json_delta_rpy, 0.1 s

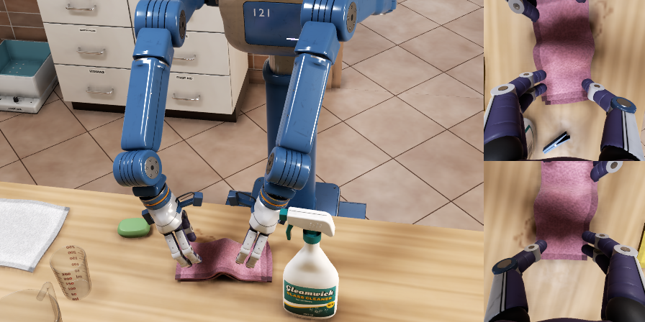R 682 -107 51, -3 35 -94, 96 28 7, 53, tips 0 -36 146, 12 34 146, -12 35 147. L 666 14 52, 6 -34 -94, -100 2 -7, 54, tips 0 36 146, 12 -35 147, -12 -36 147. Camera 1586 227 1113, -73 -17 -66, -19 98 -5

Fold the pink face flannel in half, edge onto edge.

{}
